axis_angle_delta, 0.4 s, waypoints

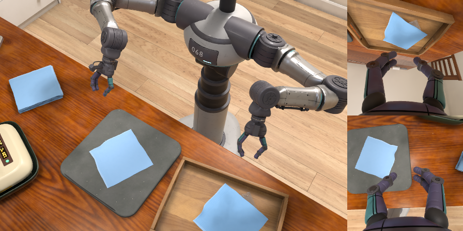R 413 -185 176, 57 1 -82, 1 -100 0, 26, tips 0 -19 96, 8 18 97, -8 18 97. L 343 301 176, 54 20 -82, -34 94 0, 26, tips 0 19 96, 8 -18 97, -8 -18 97. Camera 820 400 1011, -45 -34 -82, -58 81 -1

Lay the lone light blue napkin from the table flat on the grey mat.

done
